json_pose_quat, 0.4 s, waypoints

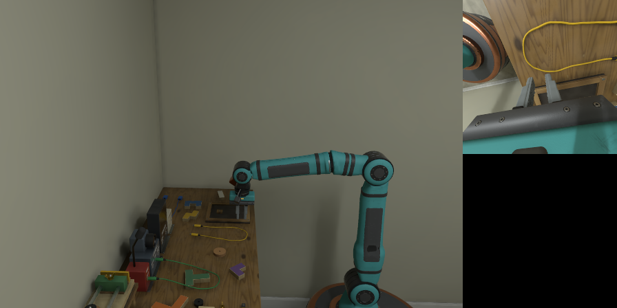R 627 -87 957, 0 -7 -100, 100 -4 0, 23. Camera 694 1312 1731, -1 -95 -32, -100 1 2
{"arm": {"position": [0.627, -0.087, 0.957], "rotation": [0.025, 0.721, 0.692, -0.026], "gripper": 0.023}}

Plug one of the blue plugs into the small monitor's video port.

{"arm": {"position": [0.698, -0.193, 0.989], "rotation": [0.102, 0.719, 0.679, -0.106]}}
